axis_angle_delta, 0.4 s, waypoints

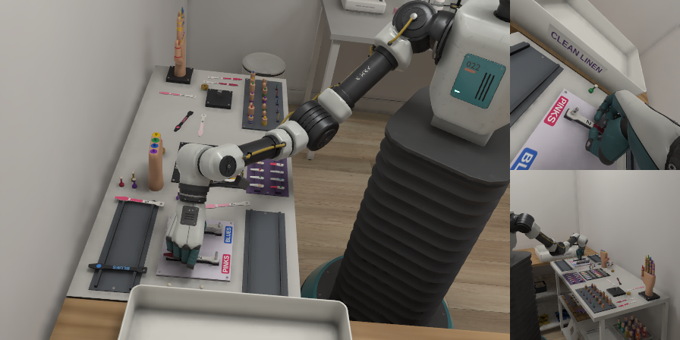R 624 -336 14, 0 0 -100, 85 52 0, 5, tips 17 32 107, 18 61 108, 6 43 70, -9 40 63, -22 40 57. Base. Camera 1171 121 854, -67 -40 -63, -59 80 11

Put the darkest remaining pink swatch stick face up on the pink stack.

position: -1.4 -1.1 3.0; rotation: 0.01 0.02 -1.00 6.7; gripper: 0.5; thumb: 0.0 0.1 0.0; index: 0.0 0.0 0.0; middle: 0.0 0.0 0.3; ring: 0.0 0.0 0.3; little: 0.0 0.0 0.2
base: 0.0 -0.1 0.0
